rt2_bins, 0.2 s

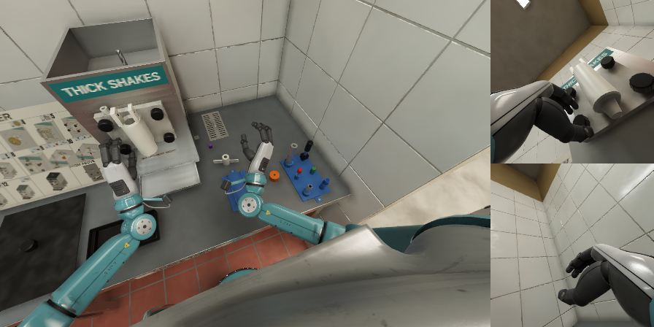R 510 -180 934, 100 0 0, 0 -77 64, 35, tips 15 22 125, 24 72 126, 7 72 125. L 563 188 949, 100 -1 0, 0 -9 -100, 43, tips 25 -14 125, 24 -72 125, 7 -72 125. Base. Camera 139 -25 1344, 53 -20 -82, -35 -94 0

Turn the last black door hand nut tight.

0 128 128 128 128 128 128 161 128 128 128 128 128 128 128 128 128 128 133 134 128 128 128 166 125 127 128 128 128 128 128 128 128 128 128 128
